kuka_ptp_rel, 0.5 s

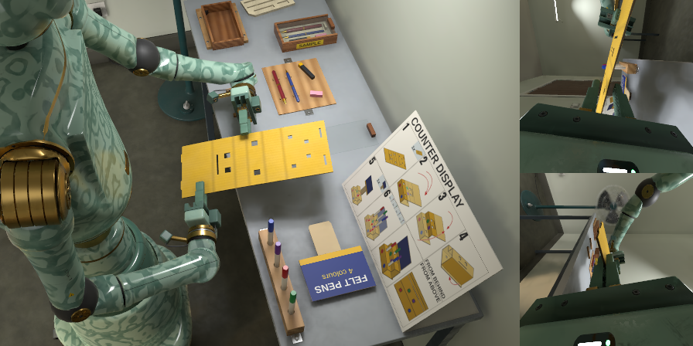R joints -6 10 -18 85 127 -79 -9, 303 -4 101, 12 99 1, -23 2 97, 2. L joints 31 14 -16 43 149 -119 7, 439 117 130, -12 -99 0, 20 -2 -98, 25. Torso joints 438. Base. Camera 300 -778 1268, 11 56 -82, 98 -19 0

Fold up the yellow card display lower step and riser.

R: PTP_REL {A1 0.04, A2 0.01, A3 0.01, A4 -0.06, A5 0.05, A6 -0.03, A7 0.00}
R: GRIP(0.0)
L: PTP_REL {A1 -0.12, A2 -1.00, A3 -0.07, A4 -0.07, A5 -0.80, A6 0.92, A7 -0.55}
L: GRIP(0.0)
